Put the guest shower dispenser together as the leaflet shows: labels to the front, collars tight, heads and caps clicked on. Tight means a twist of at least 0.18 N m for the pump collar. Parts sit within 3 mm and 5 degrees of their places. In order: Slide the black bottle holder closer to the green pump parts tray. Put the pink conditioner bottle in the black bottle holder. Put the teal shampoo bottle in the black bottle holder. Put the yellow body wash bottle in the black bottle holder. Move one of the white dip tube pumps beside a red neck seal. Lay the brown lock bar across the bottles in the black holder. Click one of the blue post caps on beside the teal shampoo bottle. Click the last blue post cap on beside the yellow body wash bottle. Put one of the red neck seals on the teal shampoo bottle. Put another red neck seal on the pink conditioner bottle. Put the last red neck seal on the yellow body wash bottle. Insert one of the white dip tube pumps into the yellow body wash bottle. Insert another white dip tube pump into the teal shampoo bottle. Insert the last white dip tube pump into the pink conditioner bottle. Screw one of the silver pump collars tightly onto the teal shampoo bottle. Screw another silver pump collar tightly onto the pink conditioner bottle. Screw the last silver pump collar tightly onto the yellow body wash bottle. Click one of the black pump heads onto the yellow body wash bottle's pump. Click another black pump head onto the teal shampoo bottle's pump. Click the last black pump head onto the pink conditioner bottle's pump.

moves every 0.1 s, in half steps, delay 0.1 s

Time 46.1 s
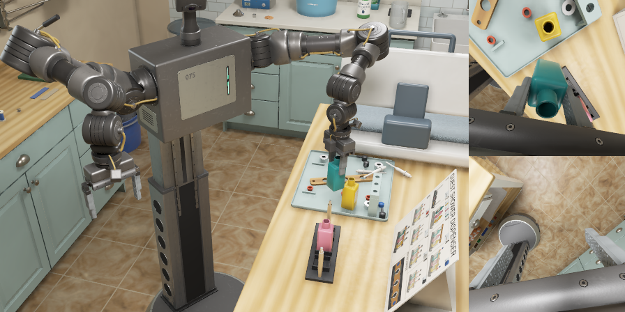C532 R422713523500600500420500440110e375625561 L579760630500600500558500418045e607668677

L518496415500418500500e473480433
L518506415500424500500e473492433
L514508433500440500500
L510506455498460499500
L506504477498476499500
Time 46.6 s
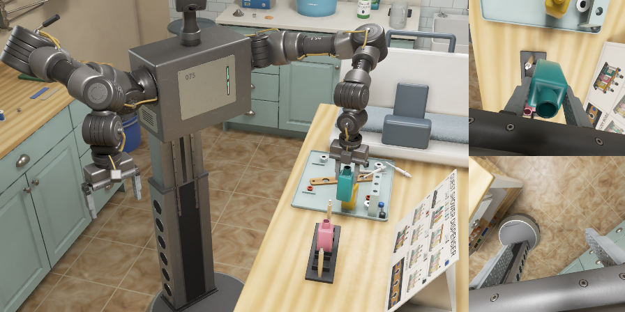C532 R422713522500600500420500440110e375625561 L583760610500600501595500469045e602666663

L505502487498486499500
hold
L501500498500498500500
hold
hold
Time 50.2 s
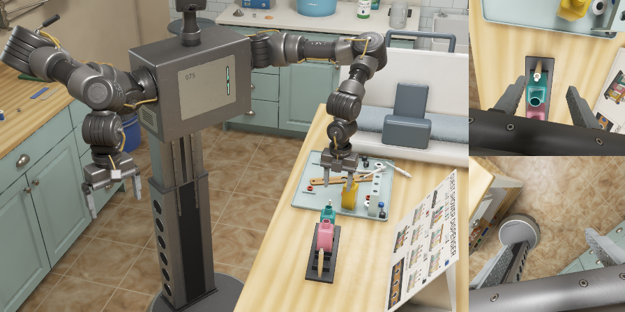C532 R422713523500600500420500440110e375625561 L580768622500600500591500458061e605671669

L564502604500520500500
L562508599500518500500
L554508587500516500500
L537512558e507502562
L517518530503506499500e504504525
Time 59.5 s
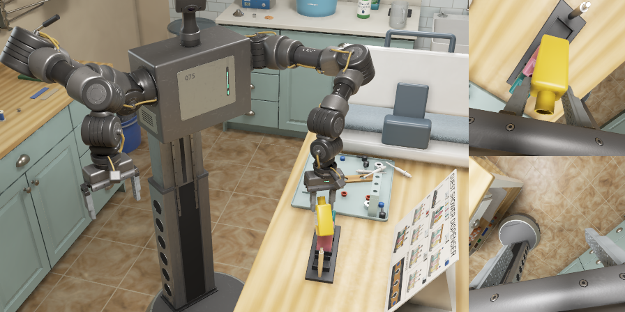C532 R421713522500600500420501440110e375625561 L562768595500600497403499474045e593672647

L533510650511442504500
L533510644509442503500
L533504633508442503500
L532502629506444502500
L541502623504444501500e535504627
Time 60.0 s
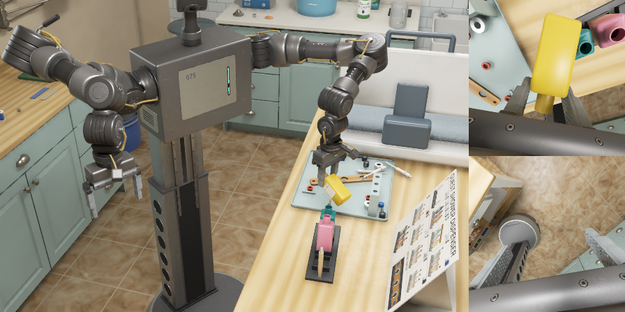C532 R422712523500600500420500440110e375625561 L571769630497600502428499431045e608675675

L553504619504444501500e529504638
L568508612501444503500e517508647
L579510605501444503500
L587512600501444503500
L591512595502444501500
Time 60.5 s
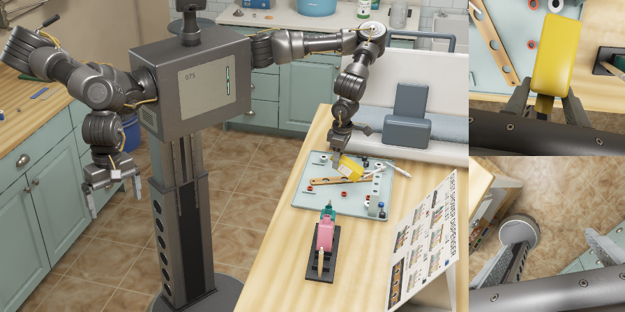C532 R422712523500600500420500440110e375625561 L587771658494600501468499405045e611678712

L594514593502444501500
L593516591500444500500
L589528583500446500500
L584544575500446500500
L576570561502446501500
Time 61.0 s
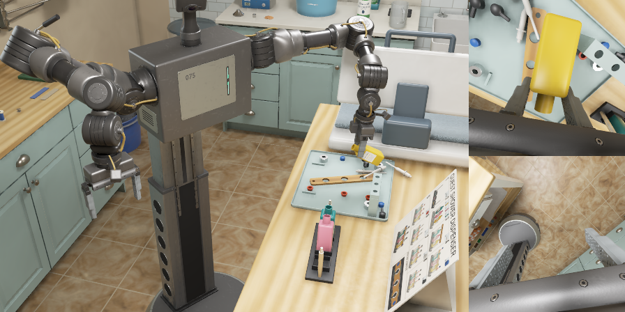C532 R422712523500600500420500440110e375625561 L609776680493600498516500401045e605684737

L565584549500448500500
L545574529500464500500
L522552514499480497500
L508532503501492498500
L502520501501494498500
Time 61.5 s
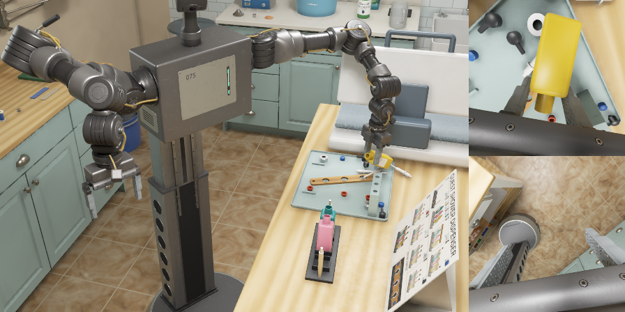C532 R422713523500600500420500440110e375625561 L621792690493600496547500412045e605688738

L501510498
hold
hold
hold
L501490503
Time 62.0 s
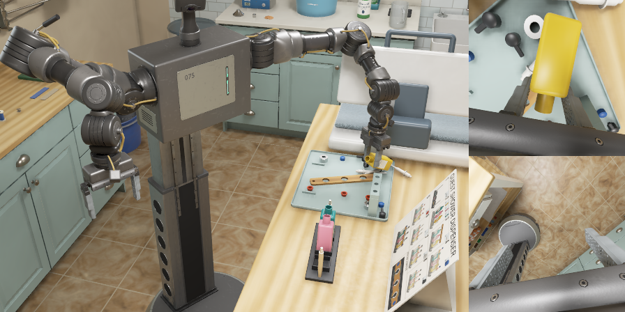C532 R422713523500600500420500440110e375625561 L622793689495600497549500413045e606688737

L499472502
L495460496496500505500
L485460484495500509500
L457472461487500525500
L428486434478498539500
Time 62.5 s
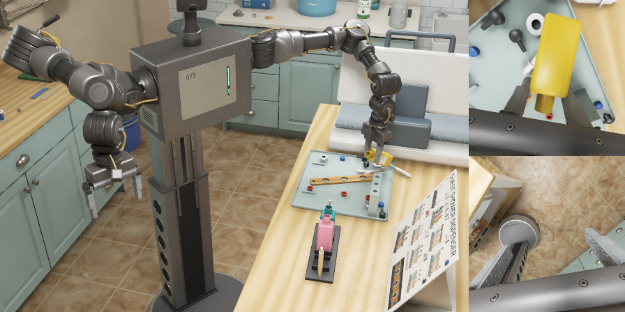C532 R422712523500600500420500440110e375625561 L620786688489599494549500413045e604687740

L409494412470498553500
L399494404466496560500
L396490399462496563500e511520464
L395488403461496560500
L395486403461496560500
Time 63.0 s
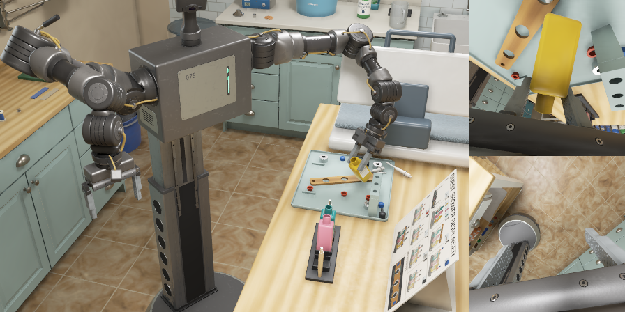C532 R422713523500600500420500440110e375625561 L596784666447579468551500414045e607691732

L401486409464496559500
L424488428470496547500
L451492453480498531500
L472496473488498517500
L481496482492498510500
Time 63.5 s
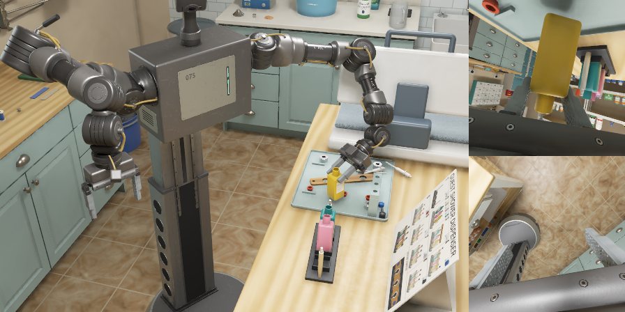C532 R422713523500600500420500440110e375625561 L578782648424544452553500415045e608702725

L490498492496498505500
hold
hold
hold
L500520500501500498500
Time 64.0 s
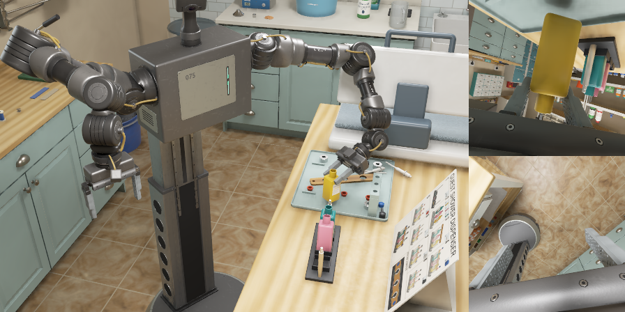C532 R422713523500600500420500440110e375625561 L576781647423540450554499416045e607703725

L498538499503500497500
L498540499503500497500
L501528498
L500516500
hold
